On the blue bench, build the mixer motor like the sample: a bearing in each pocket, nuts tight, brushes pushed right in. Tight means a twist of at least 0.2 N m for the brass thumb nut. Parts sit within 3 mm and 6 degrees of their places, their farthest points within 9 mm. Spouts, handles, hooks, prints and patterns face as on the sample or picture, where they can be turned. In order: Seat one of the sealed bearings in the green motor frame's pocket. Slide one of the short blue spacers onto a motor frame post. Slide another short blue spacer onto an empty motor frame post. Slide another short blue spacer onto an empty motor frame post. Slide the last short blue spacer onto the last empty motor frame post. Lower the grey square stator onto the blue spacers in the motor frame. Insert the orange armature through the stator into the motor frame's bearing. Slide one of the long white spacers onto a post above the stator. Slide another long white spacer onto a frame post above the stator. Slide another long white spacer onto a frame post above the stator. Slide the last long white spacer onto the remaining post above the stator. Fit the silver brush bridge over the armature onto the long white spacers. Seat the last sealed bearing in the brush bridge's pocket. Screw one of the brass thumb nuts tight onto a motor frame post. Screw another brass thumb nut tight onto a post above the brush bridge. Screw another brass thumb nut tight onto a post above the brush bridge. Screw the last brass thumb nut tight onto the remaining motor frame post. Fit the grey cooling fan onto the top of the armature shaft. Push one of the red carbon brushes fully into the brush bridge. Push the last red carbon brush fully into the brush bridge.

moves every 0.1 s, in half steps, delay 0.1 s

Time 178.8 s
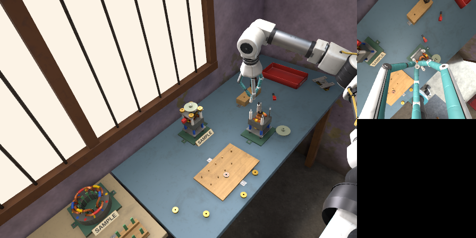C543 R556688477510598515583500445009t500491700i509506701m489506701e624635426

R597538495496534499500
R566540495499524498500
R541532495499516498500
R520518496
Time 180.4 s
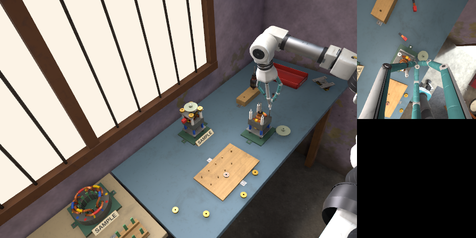C543 R574698477521597508569491428009t500491700i509506701m489506701e633640424

R501560496
R501572498
R502564499
R501544496
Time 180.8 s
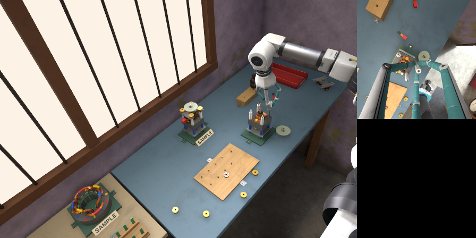C543 R574707477522597508569490428008t500491700i509504700m489506701e633642424

R499522496
R499508496
hold
hold
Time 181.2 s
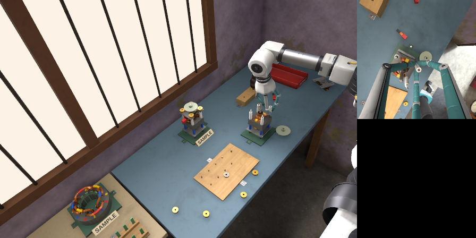C543 R574713477522597508569490428009t500491700i509504701m489506701e634644424

R501498498501508504500
R501500498500518506500
R502504499501532511500
R504510499500544515500
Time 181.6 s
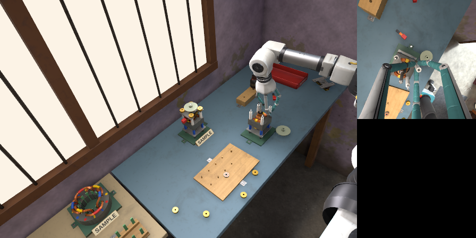C543 R574714477520598506564492424009t500491700i509504701m489506701e635644424

R504514499500556521500
R507514498501564523500
R505512497501562523500
R505512497501556519500
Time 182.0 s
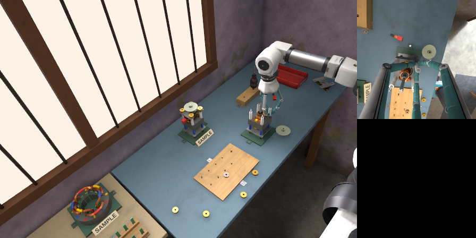C543 R574717477510600502536498407008t500491700i509504701m489506701e638646422

R502508499500542515500
R501504498499528510500
R501500498500514506500
hold
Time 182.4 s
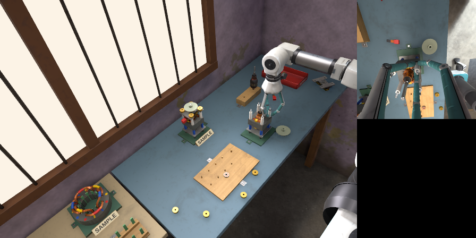C543 R574718477501600500512500401008t500491700i509504700m489506701e642647420

R499498496
hold
hold
hold
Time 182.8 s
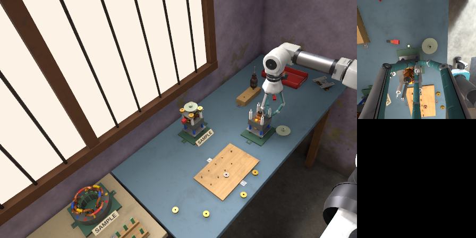C543 R574719477500600500511500401008t500491700i510504700m489506701e643648420

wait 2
R499496498t500501500i497499499m503498499
R499492498t500501500i500500501m500500501
R499482498t500499500i501501500m499500500
R499468498t500498500i501501500m498501500
R499446496i502501499m498501499
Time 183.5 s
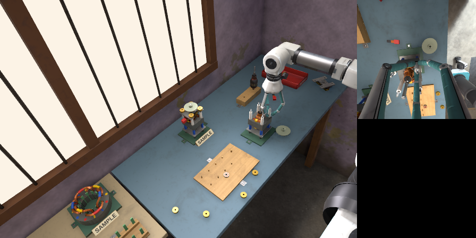C543 R574717477500600500511500401011t500490700i511505701m488507701e643648420

R504428495500502500500t500497500m497502500
R517412492500504500500t500492499i506504499m494503499
R535406487500508500500t500488499i509506499m492505499
R546412484500508500500t500491500m494503499
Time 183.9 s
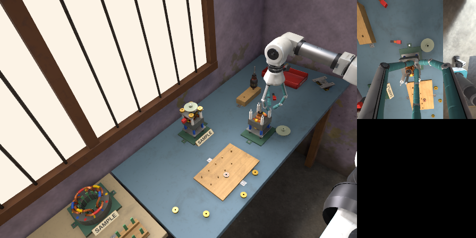C543 R575705476500600500510500400022t500483700i515507700m484509700e643646419

R549426483500510500500i504503500m497502500
R539448487
R528466490500506500500
R514480494
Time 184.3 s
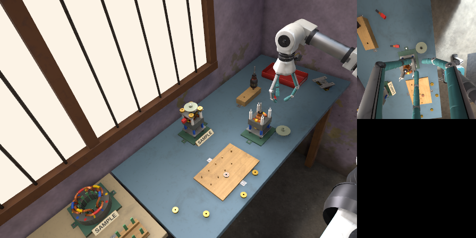C543 R583693474500600500505500400035t500476700i521511700m479512700e648644417

Ri499500500
hold
hold
hold
B500495500
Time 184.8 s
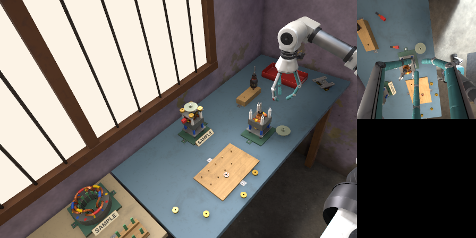C543 R584692474500600500504500400035t500476700i520511700m479512700e649644416

B499486500
B499475501
R510502503 B498464502
B498455502
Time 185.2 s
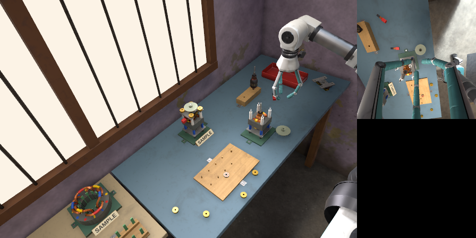C543 R587691476500600501504501400035t500476700i520511700m479512700e652644419

B497449501
B498444501
B497441502
B497440502
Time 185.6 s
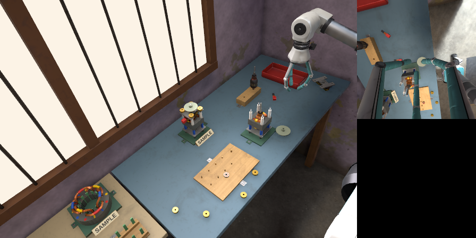C543 R604692491500600500504500400035t500476700i520511700m479512700e668644433

B497441502
B498442502
B497446502
B497452501
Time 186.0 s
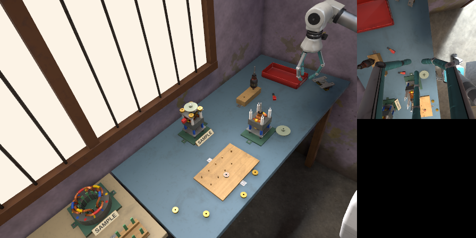C543 R621692508500600500505500400035t500476700i520511700m479512700e686644450

B498460501
B499468501
B499478501
B499489500
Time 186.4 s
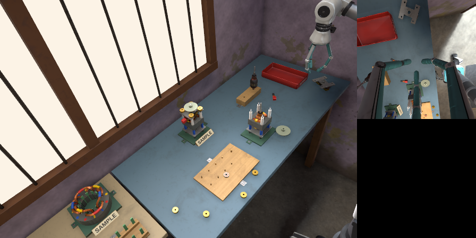C543 R634692519499600500505500400035t500476700i520511700m479512700e699644462

hold
hold
hold
hold
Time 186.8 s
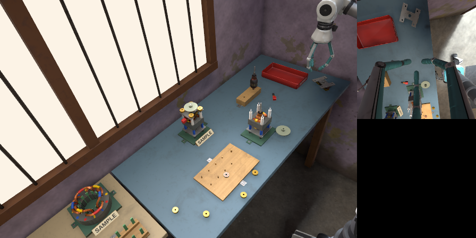C543 R636692520500600501505501400035t500476700i520511700m479512700e701643464

hold
hold
hold
hold
